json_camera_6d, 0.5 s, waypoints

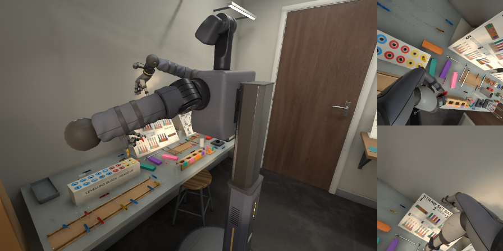R -294 -197 1088, -1 95 32, -76 -21 61, 96, tips 15 -12 123, 21 106 124, 4 106 125, -13 107 122, -28 104 102. L -273 69 971, 79 6 62, 41 -80 -44, 0, tips 15 -34 124, 16 -55 126, 6 -44 71, -10 -40 64, -21 -39 58. Base. Camera 603, 1 -95 -32
{"right": {"position": [-0.294, -0.197, 1.088], "rotation": [-0.645, 0.239, -0.726, -0.764, -0.213, 0.609], "gripper": 0.096, "thumb": [0.015, -0.012, 0.123], "index": [0.021, 0.106, 0.124], "middle": [0.004, 0.106, 0.125], "ring": [-0.013, 0.107, 0.122], "little": [-0.028, 0.104, 0.102]}, "left": {"position": [-0.273, 0.069, 0.971], "rotation": [-0.461, -0.602, 0.652, 0.412, -0.796, -0.443], "gripper": 0.000, "thumb": [0.015, -0.034, 0.124], "index": [0.016, -0.055, 0.126], "middle": [0.006, -0.044, 0.071], "ring": [-0.010, -0.040, 0.064], "little": [-0.021, -0.039, 0.058]}, "base": [0.000, 0.000, 0.000]}

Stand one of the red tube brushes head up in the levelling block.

{"right": {"position": [-0.294, -0.197, 1.088], "rotation": [-0.645, 0.240, -0.726, -0.764, -0.213, 0.609], "gripper": 0.096, "thumb": [0.015, -0.012, 0.123], "index": [0.021, 0.106, 0.124], "middle": [0.004, 0.106, 0.125], "ring": [-0.013, 0.107, 0.122], "little": [-0.028, 0.104, 0.102]}, "left": {"position": [-0.333, 0.049, 0.952], "rotation": [-0.274, -0.944, 0.184, 0.614, -0.319, -0.722], "gripper": 0.000, "thumb": [0.016, -0.038, 0.124], "index": [0.017, -0.052, 0.124], "middle": [0.006, -0.044, 0.072], "ring": [-0.010, -0.040, 0.064], "little": [-0.021, -0.039, 0.058]}, "base": [0.000, 0.000, 0.000]}
